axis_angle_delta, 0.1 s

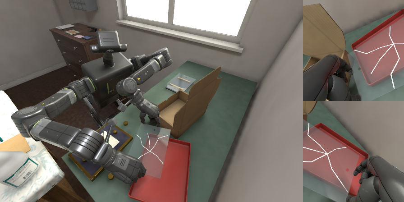R 669 -276 63, -2 8 -100, 88 47 2, 31, tips 10 15 124, 13 80 125, 6 43 73, -10 41 64, -21 39 59. L 559 -81 62, 5 -4 -100, -85 -52 -2, 31, tips 10 -15 124, 13 -80 125, 6 -43 72, -10 -41 64, -21 -40 58. Base. Camera 861 -361 605, -53 51 -68, 70 72 -1

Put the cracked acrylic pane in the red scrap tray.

right position: 4.7 0.0 -1.1; rotation: 0.23 -0.38 0.90 0.8; gripper: 3.6; thumb: 0.5 -0.4 0.1; index: 0.2 0.2 0.0; middle: 0.0 0.0 0.0; ring: 0.0 0.0 -0.1; little: 0.0 0.0 0.0
left position: 4.9 -1.1 -1.2; rotation: -0.50 -0.84 -0.21 1.0; gripper: 3.5; thumb: 0.5 0.3 0.0; index: 0.1 -0.2 0.1; middle: 0.0 0.0 0.0; ring: 0.0 0.0 0.0; little: 0.1 0.0 -0.1
base: 0.0 0.0 0.0
